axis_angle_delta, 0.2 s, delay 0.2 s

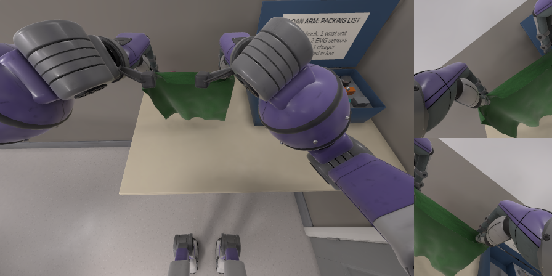R 499 -46 1024, 37 4 -93, 92 7 38, 0, tips 18 41 125, 23 55 127, 4 48 125, -13 47 122. L 497 137 1025, 37 -3 -93, -93 6 -37, 0, tips 17 -39 125, 21 -54 127, 4 -52 126, -12 -47 122. Base. Head 0 60. Camera 157 0 1285, 50 0 -87, 0 -100 0

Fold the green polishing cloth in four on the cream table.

right position: 0.1 -0.4 -0.1; rotation: -0.54 0.09 -0.84 0.5; thumb: -0.1 1.9 -0.7; index: -0.2 -1.5 -0.5; middle: 0.1 -0.4 -0.2; ring: 0.0 0.0 0.0
left position: 0.1 0.4 0.0; rotation: 0.64 0.00 0.77 0.5; thumb: 0.0 -2.2 -0.9; index: -0.1 1.6 -0.6; middle: 0.0 0.6 -0.3; ring: 0.0 0.0 0.0
